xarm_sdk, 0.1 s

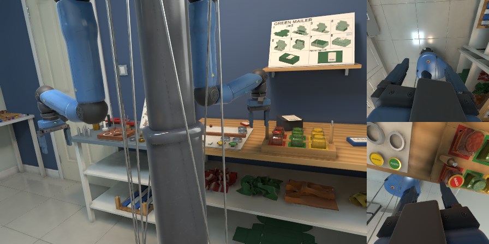R 159 -515 937, 0 0 -100, -36 -93 0, 61. L 345 376 945, 0 0 -100, 52 -86 0, 94. Base. Camera -803 215 1284, 91 -33 -26, -36 -93 -7
right.set_servo_cartesian([159.3, -514.6, 937.0, 179.8, 0.1, -21.0])
right.set_gripper_position(549)
left.set_servo_cartesian([345.3, 375.8, 945.2, 180.0, 0.0, 31.0])
left.set_gripper_position(850)
base.move(0.0, 0.0, 0.0)

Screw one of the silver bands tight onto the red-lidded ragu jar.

right.set_servo_cartesian([181.5, -500.3, 932.8, 180.3, 0.0, -17.0])
left.set_servo_cartesian([345.2, 375.3, 945.4, 179.9, 0.0, 31.0])
